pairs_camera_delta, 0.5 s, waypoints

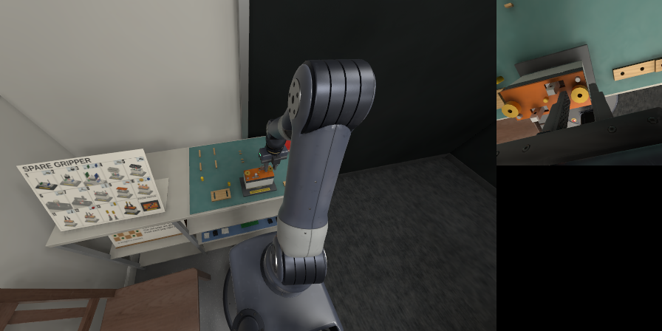R 101 12 756, -1 62 78, 97 -19 17, 31. Base. Head -13 52. Camera 732, 1 -62 -79

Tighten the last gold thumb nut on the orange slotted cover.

position x=+0 y=-1 z=+0 rotation rx=+0.6 ry=-42.0 rz=-53.6 | base forward=+0 left=+0 turn_left=+0.0
